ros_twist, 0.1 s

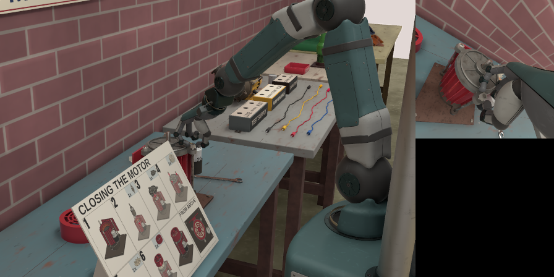R 557 -106 187, 0 -1 -100, 97 -23 0, 1, tips 8 35 106, 28 57 107, 7 45 77. Base. Camera -236 1032 720, 52 -79 -34, -83 -56 2

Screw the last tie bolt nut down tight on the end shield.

twist: {linear: {x: 0.000, y: 0.000, z: 0.000}, angular: {x: 0.00, y: 0.00, z: 0.00}}
gripper: {position: 0.000}
thumb: {thumb_x: 0.017, thumb_y: -0.003, thumb_z: -0.002}
index: {index_x: 0.001, index_y: -0.010, index_z: -0.006}
middle: {middle_x: 0.000, middle_y: 0.000, middle_z: 0.000}
cmd_vel: {linear: {x: 0.000, y: 0.000}, angular: {z: 0.00}}
